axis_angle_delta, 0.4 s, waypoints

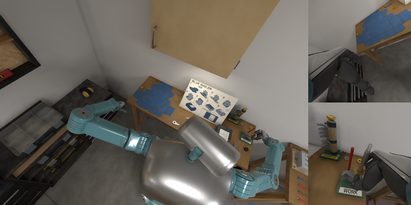R 568 -529 85, 18 40 -90, 91 -41 0, 16, tips 18 25 107, 17 67 108, 6 45 63. L 285 525 192, -17 -4 -98, -95 -26 17, 96, tips 15 12 123, 21 -106 124, 4 -106 125. Base. Camera -151 118 1149, 54 18 -82, 37 -93 4

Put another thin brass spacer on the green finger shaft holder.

right position: 0.0 0.0 -1.7; rotation: -0.06 0.74 0.67 0.5; gripper: 0.2; thumb: 0.0 0.4 -0.2; index: 0.1 -0.7 -0.3; middle: 0.0 -0.1 0.1
left position: 0.0 0.0 0.0
base: 0.0 0.0 0.0
